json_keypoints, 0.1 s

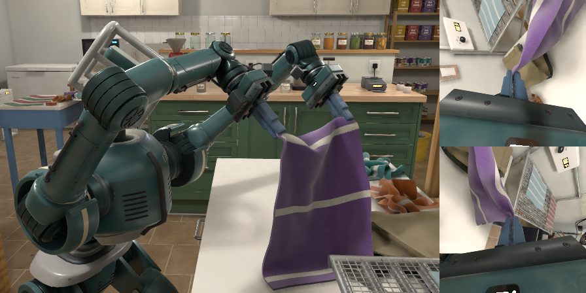R 420 51 1115, 74 -13 -66, 61 -28 74, 4. L 513 248 1114, 67 -32 -67, -60 29 -74, 4. Base. Camera 712 -696 1312, -48 83 -28, 87 50 0
{"right": {"points": [330.9, 67.2, 1193.5, 412.8, 54.8, 1105.8, 427.5, 48.0, 1124.0]}, "left": {"points": [432.1, 286.0, 1194.5, 505.4, 251.4, 1105.2, 520.0, 244.4, 1123.1]}, "base": [0.0, 0.0, 0.000]}

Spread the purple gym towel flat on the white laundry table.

{"right": {"points": [330.0, 67.7, 1193.7, 413.3, 54.6, 1107.9, 425.5, 49.0, 1122.8]}, "left": {"points": [431.2, 286.7, 1194.7, 505.5, 251.5, 1106.6, 518.4, 245.4, 1122.6]}, "base": [-14.9, 11.8, 0.034]}
